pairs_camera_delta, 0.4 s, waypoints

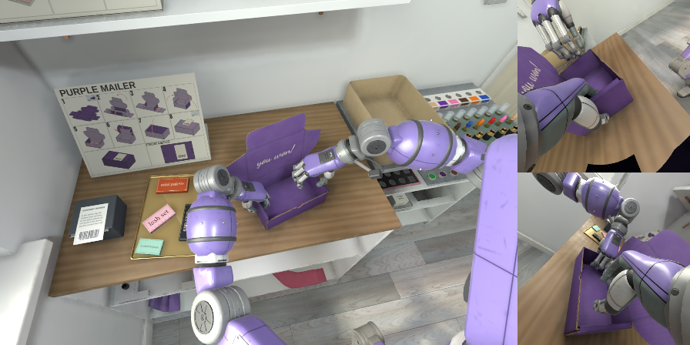R 151 33 749, -10 53 84, -99 0 -12, 41, tips 15 19 124, 21 74 125, 4 74 125, -13 75 122. L -14 117 799, -1 60 80, -93 29 -23, 5, tips 16 -48 121, 21 -69 125, 4 -69 124, -12 -67 120. Base. Camera 1548, 0 -57 -82

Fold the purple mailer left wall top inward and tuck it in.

R: position x=-32 y=+31 z=-20 rotation rx=+1.5 ry=+3.1 rz=+16.2 thumb thumb_x=+0 thumb_y=+0 thumb_z=+0 middle middle_x=+0 middle_y=+0 middle_z=+0 | L: position x=+0 y=+0 z=+0 rotation rx=+0.0 ry=-0.1 rz=+0.0 grip=-5 thumb thumb_x=+2 thumb_y=-22 thumb_z=-12 index index_x=-1 index_y=+19 index_z=-6 middle middle_x=+0 middle_y=+7 middle_z=-2 ring ring_x=-1 ring_y=+3 ring_z=-1 | base forward=+0 left=+0 turn_left=+0.0
